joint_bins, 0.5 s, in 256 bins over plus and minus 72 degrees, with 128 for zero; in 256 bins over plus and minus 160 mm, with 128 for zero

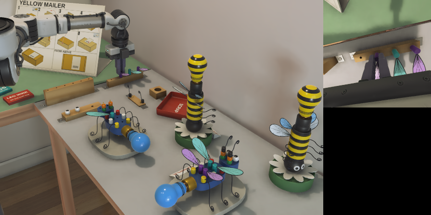R joints -65 86 93 76 -83 -86 81, 785 289 819, 1 7 -100, 100 -5 0, 9. Torso joints 616. Base. Camera 31 -945 1493, 53 68 -51, 79 -62 0

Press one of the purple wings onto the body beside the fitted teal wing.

122 137 121 149 119 119 129 0 128 128 128 128
